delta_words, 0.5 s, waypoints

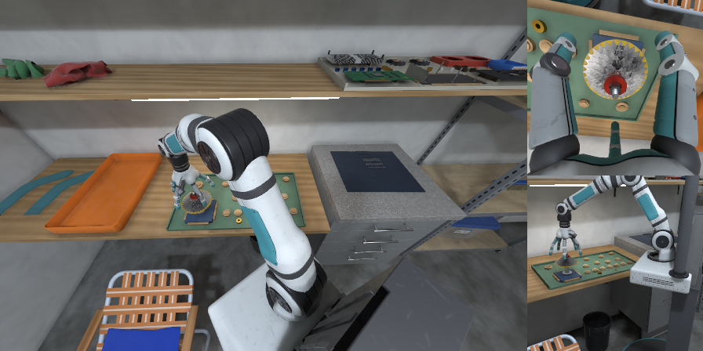R -314 609 501, 0 100 0, -72 0 69, 158, tips 0 -90 147, 86 -28 146, 52 72 147, -53 73 147, -86 -28 146. Base. Camera 781, 0 71 71, 100 0 0

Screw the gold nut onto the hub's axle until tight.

R up 3 ccw 5 close 12t500512500i491503500m495493500r505493500l510503500 B500500500
